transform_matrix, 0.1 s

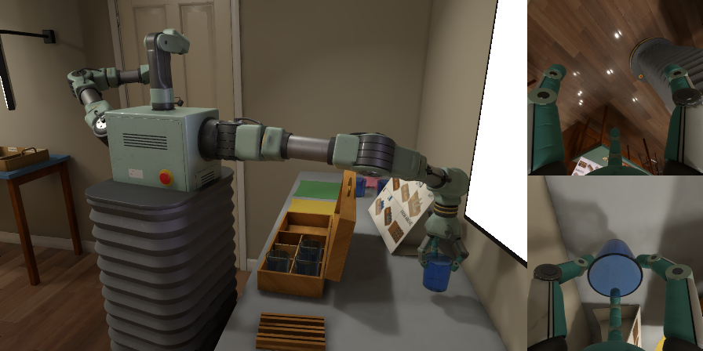R 226 -770 121, 0 0 -100, 34 94 0, 67, tips 0 -42 146, 36 21 146, -36 21 146. L 397 310 406, 0 0 -100, 0 -100 0, 142, tips 0 82 147, 71 -41 147, -71 -41 147. Base. Camera -816 -674 670, 88 38 -29, 39 -92 -1
right matrix: -0.939 0.345 -0.002 0.226 0.345 0.939 -0.001 -0.770 0.001 -0.001 -1.000 0.121; gripper: 0.067; thumb: 0.000 -0.042 0.146; index: 0.036 0.021 0.146; middle: -0.036 0.021 0.146
left matrix: 1.000 0.000 -0.002 0.397 0.000 -1.000 0.002 0.310 -0.002 -0.002 -1.000 0.406; gripper: 0.142; thumb: 0.000 0.082 0.147; index: 0.071 -0.041 0.147; middle: -0.071 -0.041 0.147
base: 0.000 0.000 0.000

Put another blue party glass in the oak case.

right matrix: -0.933 0.360 0.005 0.178 0.360 0.933 0.002 -0.750 -0.004 0.004 -1.000 0.143; gripper: 0.052; thumb: 0.000 -0.023 0.141; index: 0.012 0.007 0.138; middle: -0.013 0.007 0.138
left matrix: 1.000 0.000 -0.002 0.396 0.000 -1.000 0.000 0.310 -0.002 0.000 -1.000 0.407
